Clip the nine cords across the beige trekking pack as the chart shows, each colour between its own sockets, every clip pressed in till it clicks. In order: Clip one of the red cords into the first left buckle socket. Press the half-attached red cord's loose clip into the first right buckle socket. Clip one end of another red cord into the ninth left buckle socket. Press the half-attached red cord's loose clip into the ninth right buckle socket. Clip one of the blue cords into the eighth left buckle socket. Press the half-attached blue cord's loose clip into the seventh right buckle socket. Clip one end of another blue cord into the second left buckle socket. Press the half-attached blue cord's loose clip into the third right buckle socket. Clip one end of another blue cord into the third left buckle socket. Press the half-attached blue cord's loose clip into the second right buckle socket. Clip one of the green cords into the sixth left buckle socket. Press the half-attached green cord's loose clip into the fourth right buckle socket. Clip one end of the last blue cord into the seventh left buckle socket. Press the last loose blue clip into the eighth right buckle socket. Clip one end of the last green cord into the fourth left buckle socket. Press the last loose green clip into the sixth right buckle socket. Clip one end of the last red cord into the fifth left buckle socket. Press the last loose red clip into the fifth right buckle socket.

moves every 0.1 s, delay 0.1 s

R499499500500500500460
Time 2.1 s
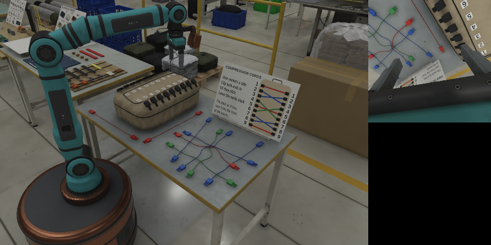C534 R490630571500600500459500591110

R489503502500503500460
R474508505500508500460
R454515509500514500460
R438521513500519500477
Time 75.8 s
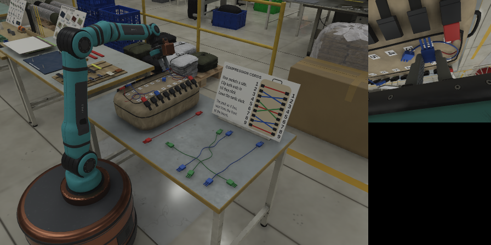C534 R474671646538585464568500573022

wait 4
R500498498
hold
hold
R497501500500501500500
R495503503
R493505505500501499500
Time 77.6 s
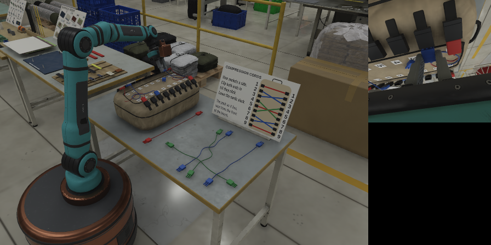C534 R470674650539585464569500572022

R498501500
hold
hold
R498501500501500500512
hold
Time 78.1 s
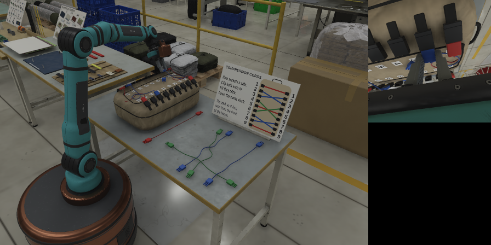C534 R469675650539585464569500572025

hold
hold
R498488500501501501500
R494472502501502500500
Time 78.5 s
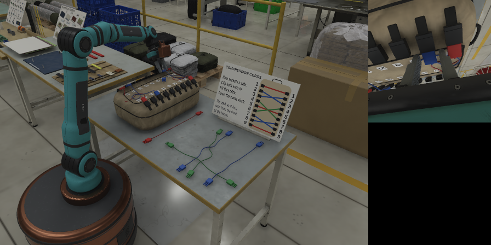C534 R469675651539585464569499572034

R492460499507509502500
R493457491517520504500
R497466482526530508500
R500477476530537511500
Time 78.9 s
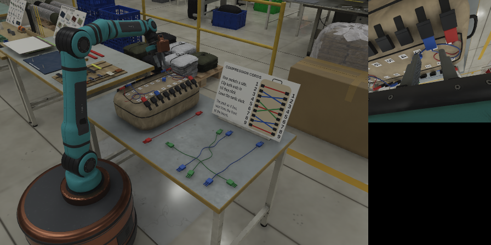C534 R467665650532589468577495564034

R503491470530540514500
R505503465528542516500
R507514462523537515500
R508521462516527512500
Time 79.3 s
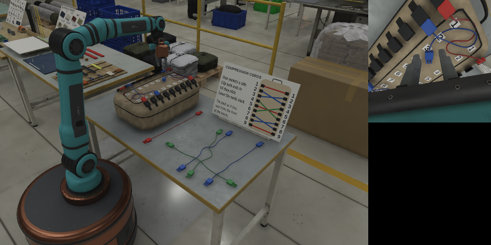C534 R468663641509599490597493524034

R507522469509516508500
R504515480
R502507489
hold
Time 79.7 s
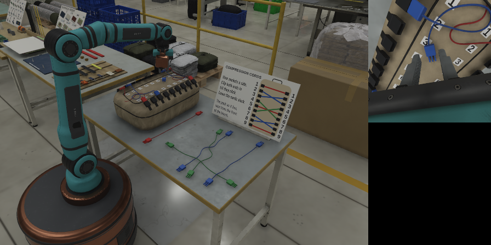C534 R470669632499600500600501505034

hold
hold
hold
R499509499
R499519500500500499500
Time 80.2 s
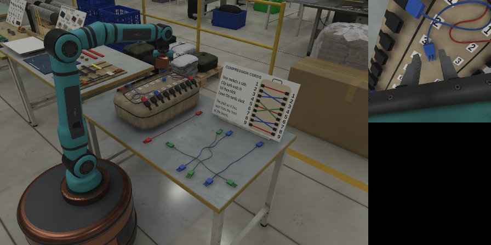C534 R471669632499600500600501505034

R499527500
R499528500
R499520499
R499511499
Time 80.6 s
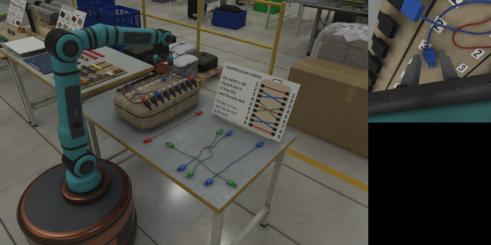C534 R470677632500600499600500505034

hold
hold
hold
R499499499500500500466
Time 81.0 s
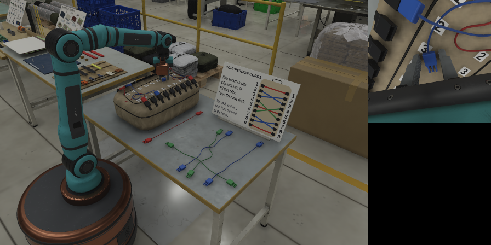C534 R470679632500600500600500505034

hold
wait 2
R500497498501499500500
R503487496503495502500
R507476493505490504500
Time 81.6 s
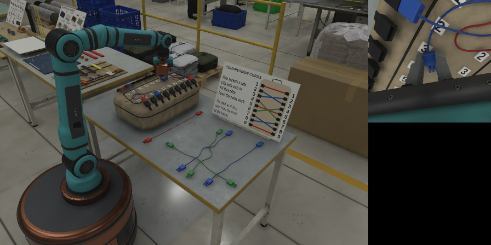C534 R470679632500600499600500505022

R512471489509483508500
R517474485513476511500
R521480482518472512500
R523485481521469512500
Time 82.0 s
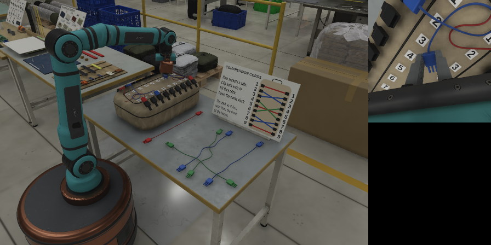C534 R473672629493600507598506520022

R524487480523468511500
R524488479524469510500
R525491479524471508500
R524496478523474506500
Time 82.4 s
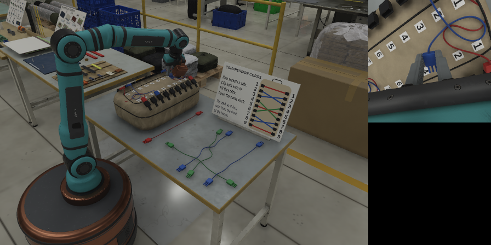C534 R481668624475594523584509553022

R521504480517481504500
R517510483511489502500
R511511489505495501500
hold
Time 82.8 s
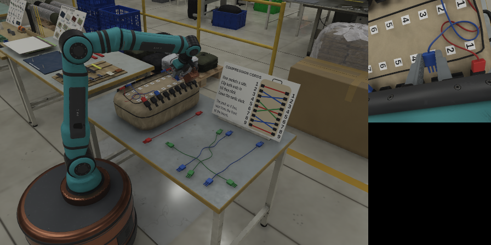C534 R488669618463586534570501572022

hold
hold
hold
hold
hold
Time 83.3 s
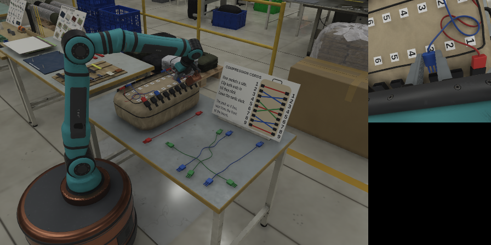C534 R489671616462586535568500573022

R502502497500500499500
R505504495500499498500
R507506493
R507506492
R507506492
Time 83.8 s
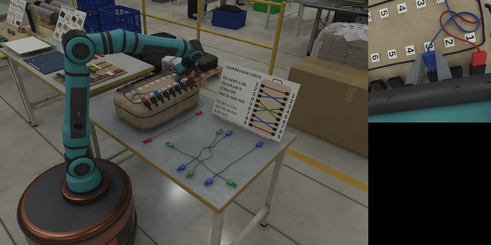C534 R491672615463586535568499573022

R507506492
R507506492
R507506492
hold
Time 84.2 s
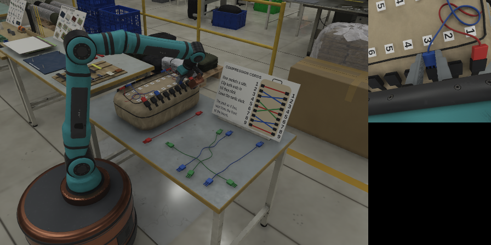C534 R493674613463586535568499574022

R504504495
hold
hold
R502502497499500499512
hold
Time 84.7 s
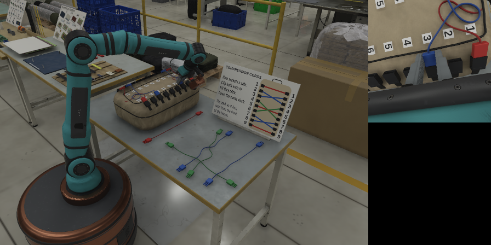C534 R494674613462586536568499574022

hold
hold
R501489497
R506475493500501500500
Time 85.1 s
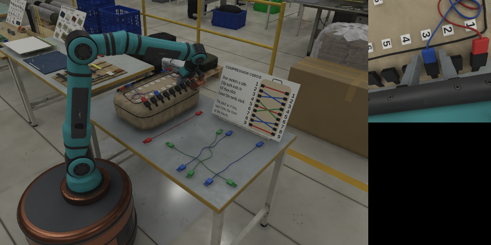C534 R495675612463586535568499573034

R519470481497506501500
R535479466491515502500
R550496453485523503500
R559512445482530504500
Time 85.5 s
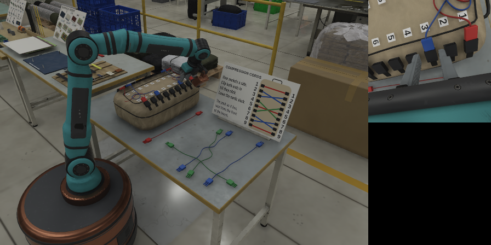C534 R501668606465587534574503567034

R563522442480533503500
R564527440480535502500
R564528439480535501500
R564528439481536500500
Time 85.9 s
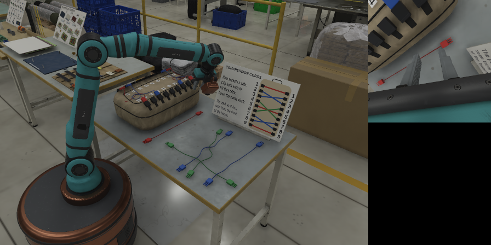C534 R523676586473593525593518532034

R564529439482537499500
R564529440483537498500
R565529440484538497500
R565529440484538496500
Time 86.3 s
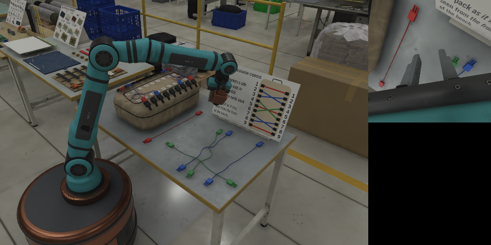C534 R541683570481597518598520495034

R565528440485538495500
R565528440487537494500
R564528440488535494500
R564529440490531494500
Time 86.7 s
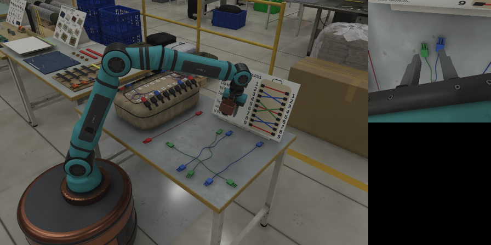C534 R561692552491599509588512455034

R564529441492527494500
R563530442494521495500
R558528446495516496500
R549524454497510497500
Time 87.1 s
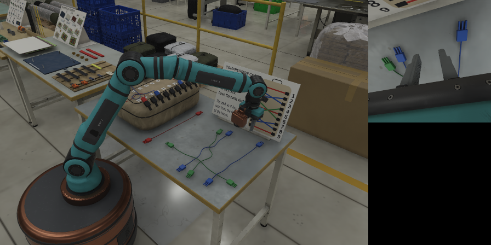C534 R581701534497600502573504432034

R535517467
R521510480
hold
hold
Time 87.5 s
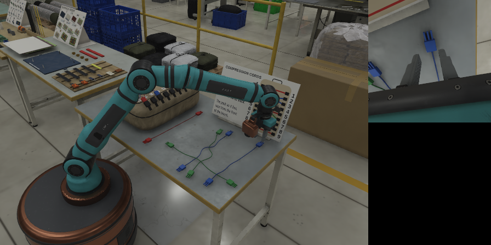C534 R592707524499600501568501427034

hold
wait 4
R498498502
hold
hold
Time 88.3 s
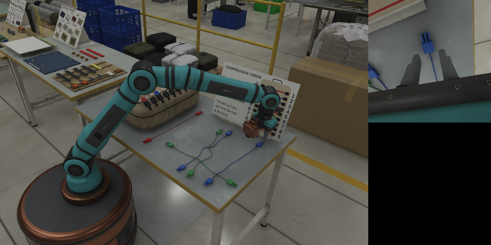C534 R593707523500600500568501427034

hold
hold
R498508501
R498518501
R498526501
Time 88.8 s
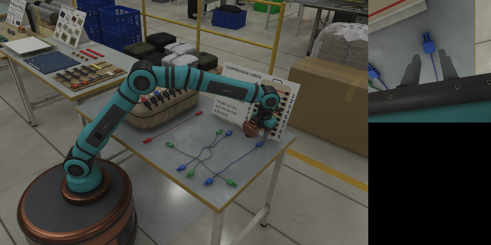C534 R592708524500600500568501427034

R498527501499501499500
R498520501
hold
R498503500500500500500
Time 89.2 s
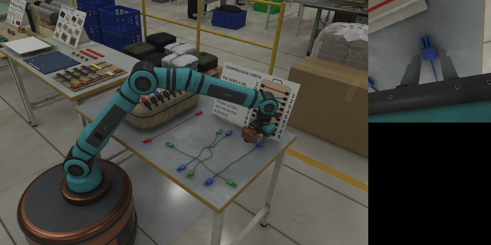C534 R592716524500600500568500427034

R499500500
hold
hold
R499498501500500500466
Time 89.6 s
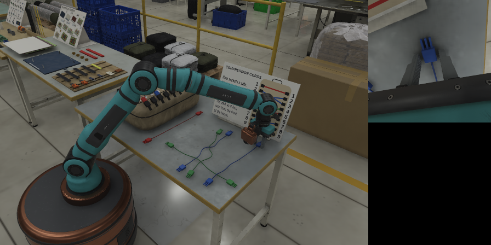C534 R592717524500600500568500427034

hold
hold
hold
R498496499
R495484496
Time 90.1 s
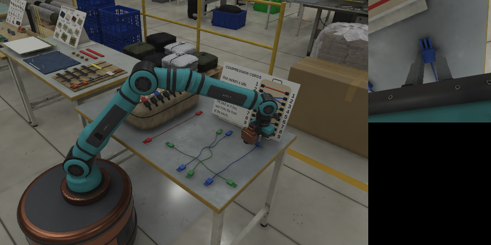C534 R592717524500600500568500427022

R491470491
R483457483
R474450474
R464446465
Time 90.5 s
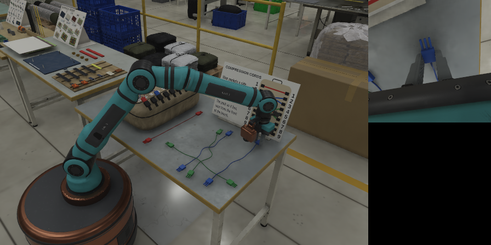C534 R590711522500600500568500427022

R457443457
R450441451
R448442448
R460456461
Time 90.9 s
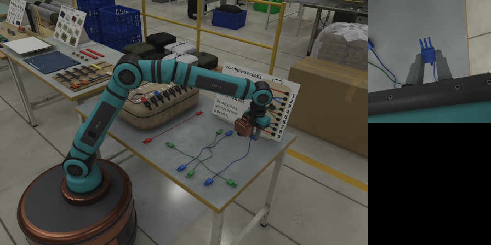C534 R578694509500600500568500427022

R475474477
hold
hold
hold
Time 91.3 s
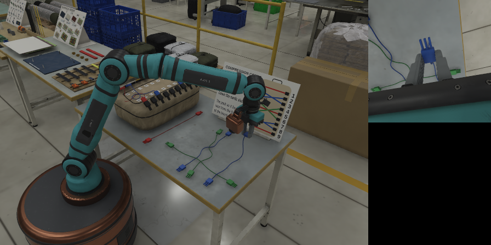C534 R569684500500600500568500427022

R498497500
hold
R499498500
hold
R489488490500500499500
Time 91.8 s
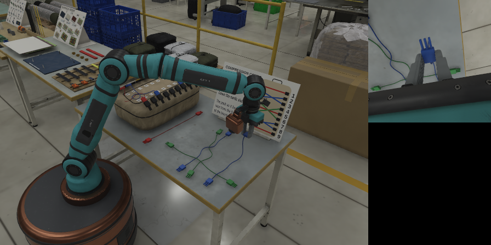C534 R568683499500600500568500427022

R471469472
R454451456500500498500
R445440447
R443436446499500499500
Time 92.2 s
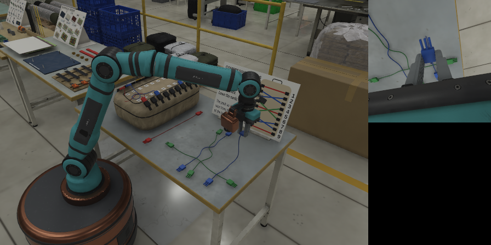C534 R560675491501600500568499427022

R443433447499499499500
R445429451498499498500
R448426456498499497500
R454424464497499496500
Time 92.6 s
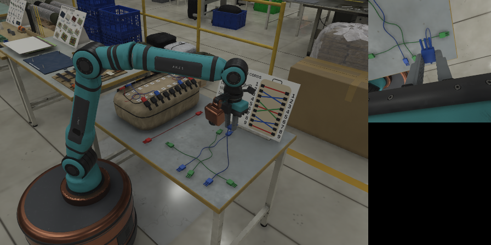C534 R544654475503600500568497427022

R461423472497499496500
R470422482497498495500
R479422493497497494500
R486422501497496493500
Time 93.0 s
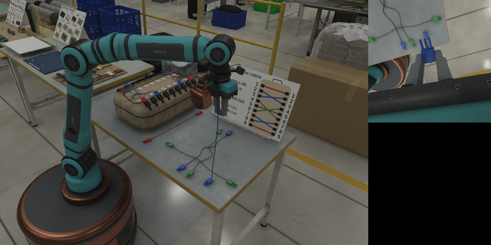C534 R532628466509600497570491429022

R490420508496495492500
R490419513496494492500
R489420517496493492500
R486424523497491493500
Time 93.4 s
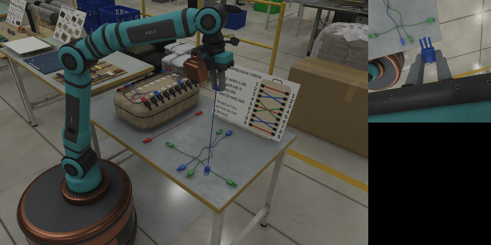C534 R529607468516598494572484433022

R484428529497490494500
R480433537498489496500
R477439545498488498500
R472448552498487500500
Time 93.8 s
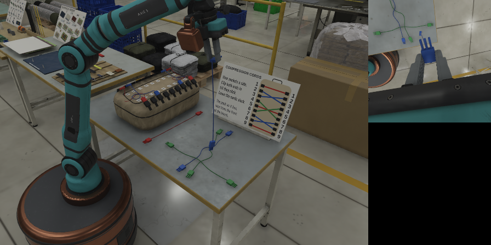C534 R524585477523597493578477441022

R469456560499485500500
R464466567499483500500
R461476574499482500500
R458485579499481500500
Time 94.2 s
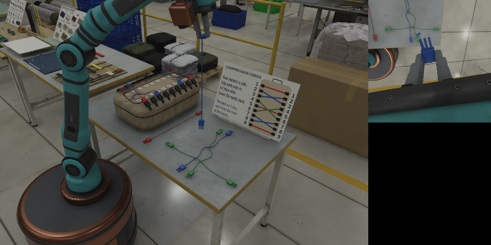C534 R515572495524597494586476455022

R458493582499481500500
R457497584500480500500
R456498588500479500500
R455499592501479501500
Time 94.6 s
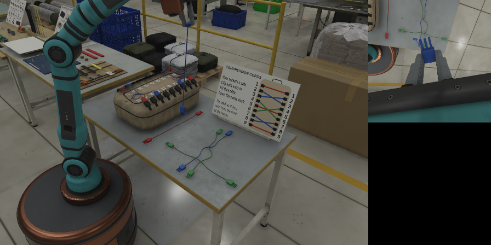C534 R503570520525597498593476473022

R454499595501479501500
R455499595502480501500
R456499594502481500500
R459499591502482500500
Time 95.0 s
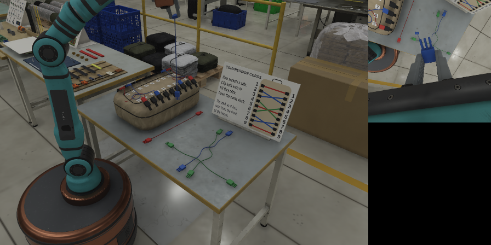C534 R488570552524597504597476496022

R462499588503484501500
R466501585503486501500
R469503581503487502500
R472509576503489501500
